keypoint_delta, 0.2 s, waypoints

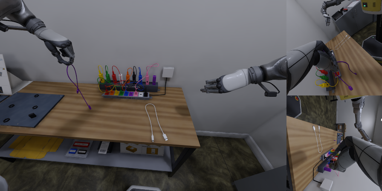R 305 312 391, -32 67 67, -90 0 -43, 15, tips 15 28 134, 17 73 136, 7 47 80, -11 43 71. L -357 223 466, 0 100 0, -100 0 4, 0, tips 19 -47 123, 19 -59 124, 7 -48 69, -11 -46 62. Base. Head 4 42. Camera 554, 0 67 74, 100 0 0

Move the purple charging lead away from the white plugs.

R500500500496500498505500502t500500500i500500500m500499500r500500499 L510528499494499501503500500t501493497i501506497m500500501r500500500 B500500500 E500500
